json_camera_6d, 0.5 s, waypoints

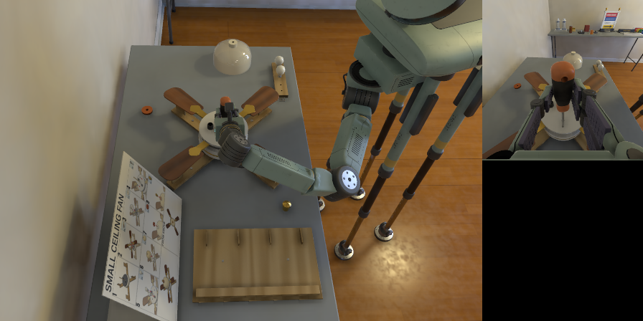R -48 -150 1371, -12 -50 86, 99 -6 11, 32. Base. Camera 2042, 5 -61 -79
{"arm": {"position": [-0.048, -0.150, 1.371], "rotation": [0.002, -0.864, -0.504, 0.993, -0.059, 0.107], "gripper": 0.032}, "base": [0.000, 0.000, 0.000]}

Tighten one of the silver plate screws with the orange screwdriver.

{"arm": {"position": [-0.048, -0.150, 1.368], "rotation": [-0.042, -0.984, -0.170, 0.993, -0.061, 0.105], "gripper": 0.021}, "base": [0.000, 0.000, 0.000]}
